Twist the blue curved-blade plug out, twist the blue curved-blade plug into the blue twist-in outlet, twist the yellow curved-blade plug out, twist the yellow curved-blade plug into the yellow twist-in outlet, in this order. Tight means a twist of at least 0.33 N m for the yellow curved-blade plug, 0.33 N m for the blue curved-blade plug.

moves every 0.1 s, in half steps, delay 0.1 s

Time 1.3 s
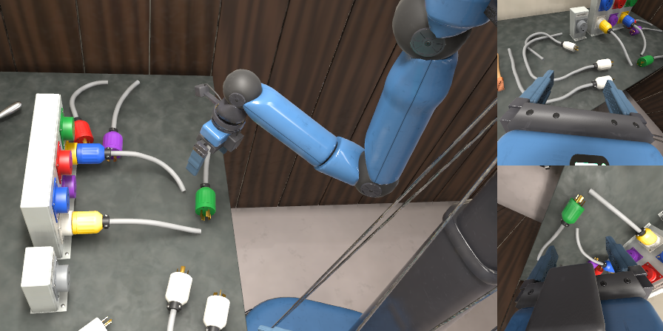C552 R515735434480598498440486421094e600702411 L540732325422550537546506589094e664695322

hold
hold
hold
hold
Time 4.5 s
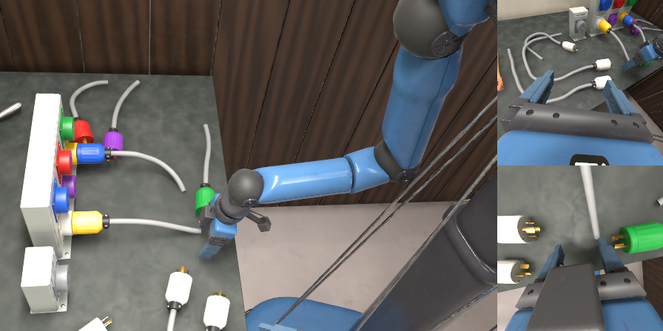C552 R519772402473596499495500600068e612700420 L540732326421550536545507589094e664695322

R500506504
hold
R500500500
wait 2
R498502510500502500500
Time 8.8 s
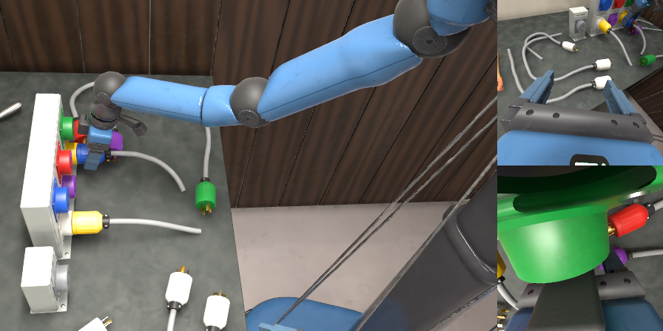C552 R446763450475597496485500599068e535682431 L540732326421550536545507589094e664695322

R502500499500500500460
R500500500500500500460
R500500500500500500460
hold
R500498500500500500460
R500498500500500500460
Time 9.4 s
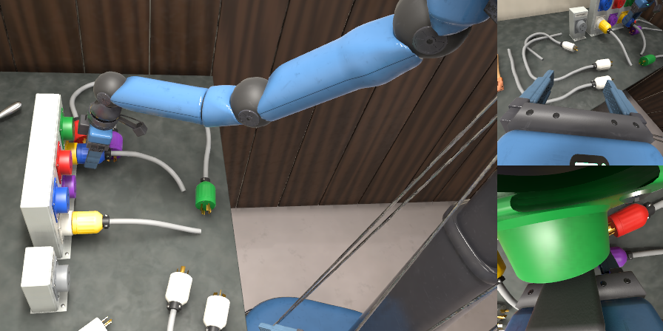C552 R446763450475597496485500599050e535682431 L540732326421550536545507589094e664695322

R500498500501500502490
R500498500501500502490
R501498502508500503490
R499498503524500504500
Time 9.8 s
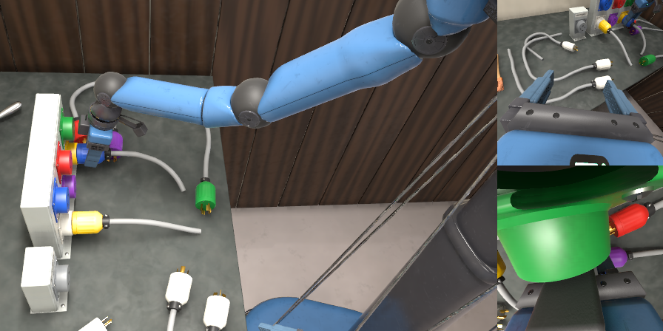C552 R446763450474597496485500599049e535682431 L540732326421550536545507589094e664695322

R500498504537500505500
R499498503543500506500
R499500503543500506500
R500498504543500506500
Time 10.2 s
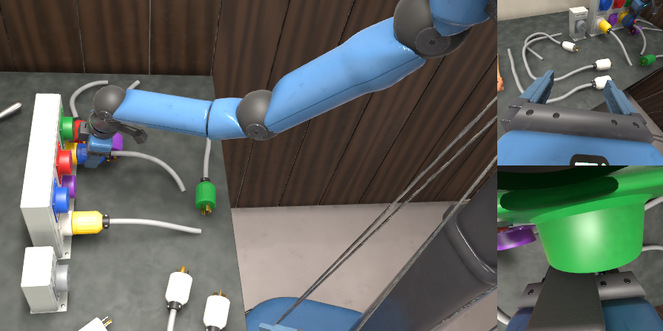C552 R446763450472594517486479597050e539686425 L540732326421550536545507589094e664695322

R501498502531500505500
hold
hold
R501500502
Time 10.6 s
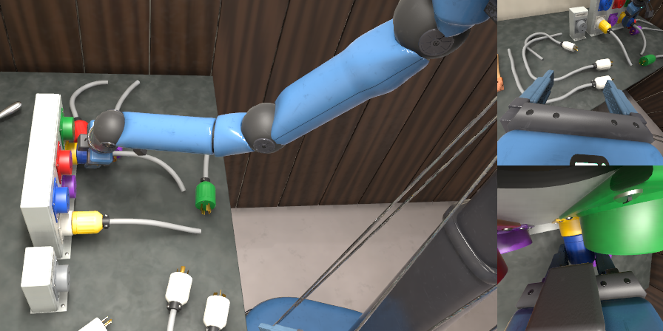C552 R446763450468588537487458590049e541688420 L540732326421550536545507589094e664695322

hold
R501500502510500502500
R500500504524500504500
R500500504535500504500
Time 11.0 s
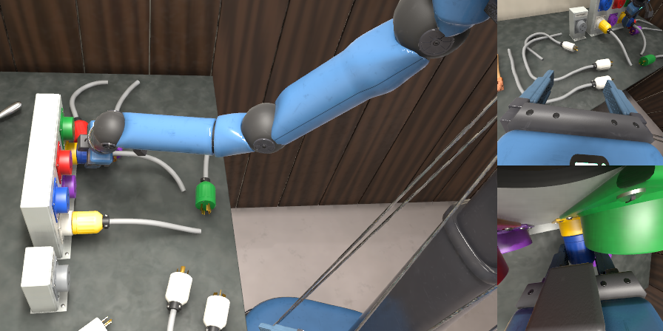C552 R446763450468586539487456589049e541688420 L540732326421550536545507589094e664695322

R499498503537500505500
R499498503540500505500
R499496503537500505500
R500496500529500504500
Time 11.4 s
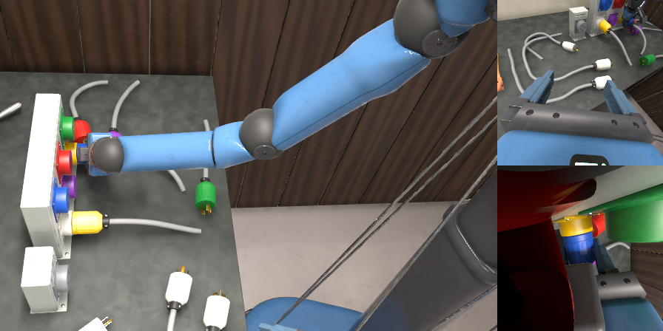C552 R446763451465572559489434574049e540687416 L540732326421550536545507589094e664695322

R500496500
hold
hold
R500498500503500501510
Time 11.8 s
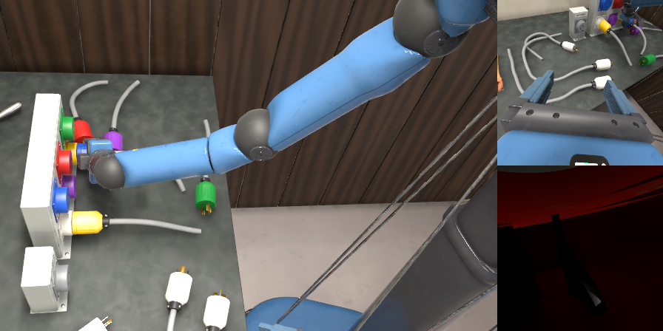C552 R446762451464565567490426566049e537686414 L540732326421550536545507589094e664695322

R500498500503500501507
hold
hold
hold
hold
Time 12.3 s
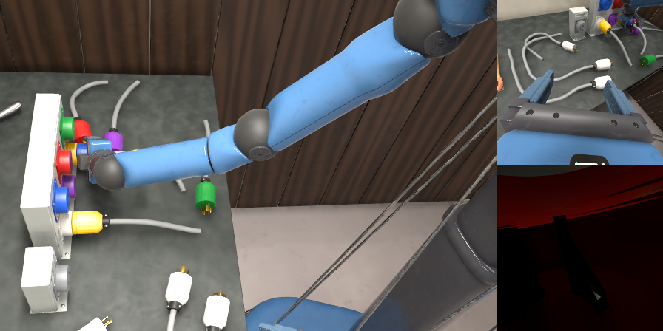C552 R446762451464564568491425566057e537686413 L540732326421550536545507589094e664695322

R500500500495500498500
R502500499483500497500
R502500499476500496500
R502500499477500498500
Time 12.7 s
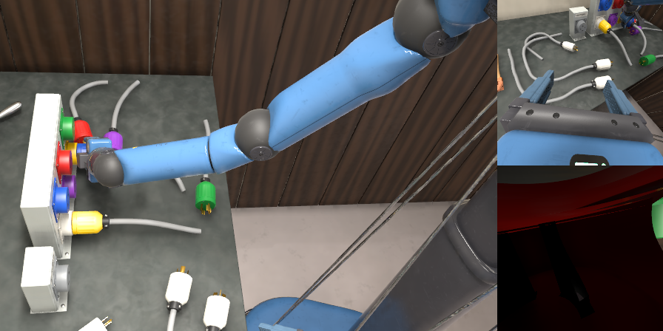C552 R446762451464568564490429570056e538687414 L540732326421550536545507589094e664695322

R500498500484500499500
R500500500
hold
hold
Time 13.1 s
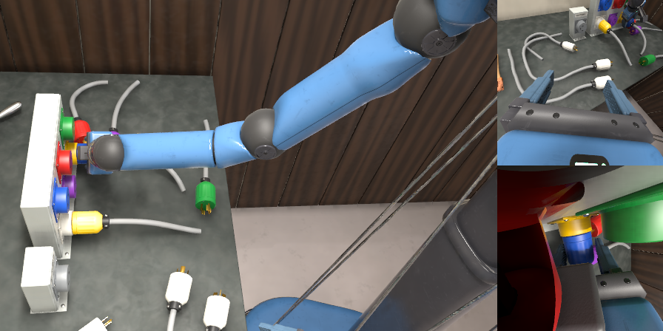C552 R446762451465576555489438578056e541688416 L540732326421550536545507589094e664695322

hold
R500500500500500500460
R500500500500500500460
R500498500500500500460
hold
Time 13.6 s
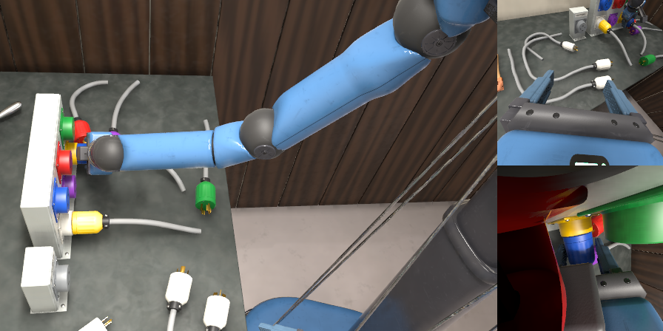C552 R446763451466576556489438578056e540688416 L540732326421550536545507589094e664695322

R500498500500500500490
R500498500500500500490
R501498502504500500490
R501498502512500501500
R501498502517500503500
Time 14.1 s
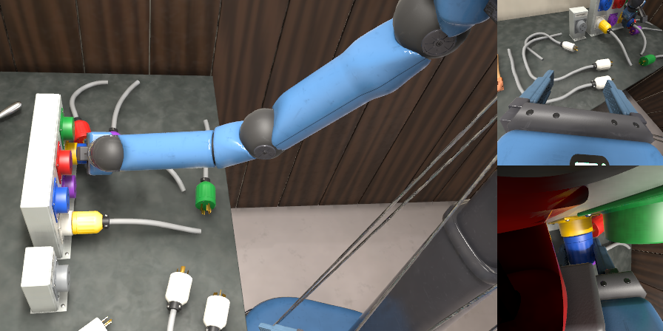C552 R446763451466576556489438578049e540688416 L540732326421550536545507589094e664695322

R501498502519500502500
R500498500521500501500
R500496500521500503500
R502496499515500504500
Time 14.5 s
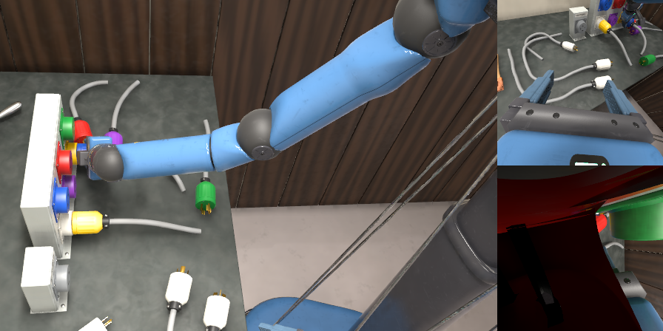C552 R446763451465569564490430570050e538686415 L540732326421550536545507589094e664695322

hold
R502498499504500500500
hold
hold
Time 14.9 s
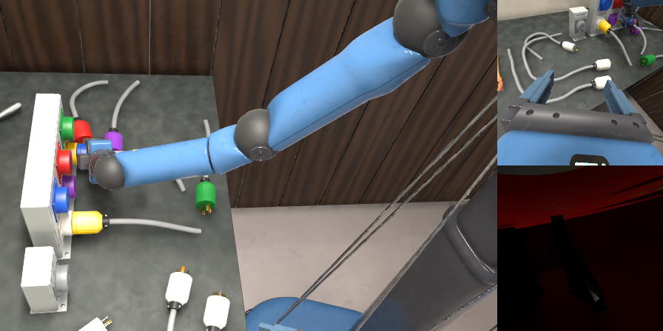C552 R446762451464564567491425566049e537686414 L540732326421550536545507589094e664695322

R500498500503500501510
R500498500502500499507
hold
hold
hold
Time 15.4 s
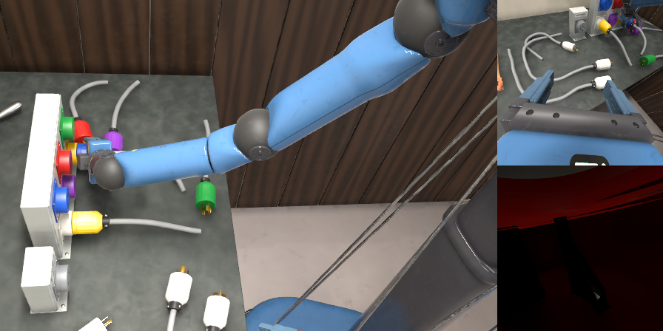C552 R446762451464564568490425566056e537686413 L540732326421550536545507589094e664695322

hold
R503500501495500498500
R502502499481500498500
R500502500474500497500
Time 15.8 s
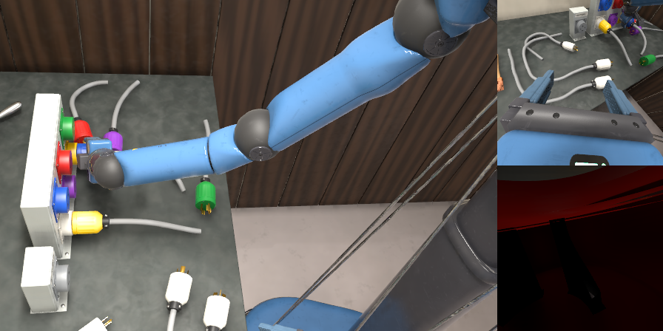C552 R446762451464567566490427568056e537686414 L540732326421550536545507589094e664695322

R500500500474500497500
R499500498481500498500
R499500498
R500500500497500499500
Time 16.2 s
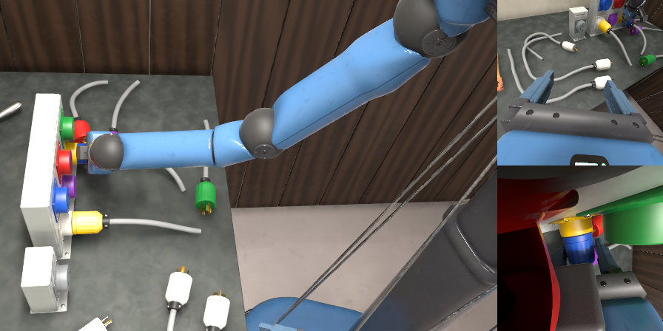C552 R446763451466577554488439579056e540688417 L540732326421550536545507589094e664695322

hold
hold
R500498500500500500460
R500498500500500500460
R500500500500500500460
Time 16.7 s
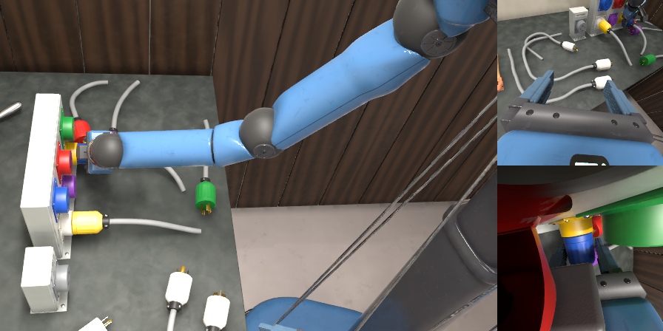C552 R446763451466577553488440579056e540688417 L540732326421550536545507589094e664695322

hold
R501500502500500500490
R501500502500500500490
R501500502504500500490
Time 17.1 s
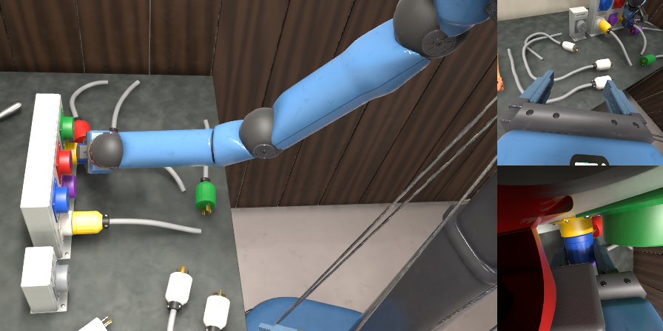C552 R446763451466577553488440579049e540688417 L540732326421550536545507589094e664695322

R501498502512500501500
R501498502519500502500
R501498502521500503500
R501496502523500502500
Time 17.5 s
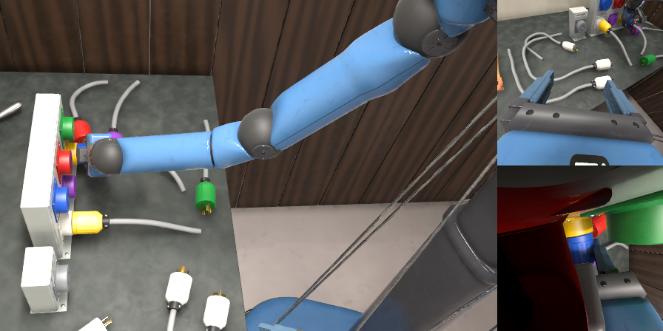C552 R446763451465573559489434575049e539687416 L540732326421550536545507589094e664695322

R501496502523500502500
R500496500519500502500
R500496500510498502500
hold
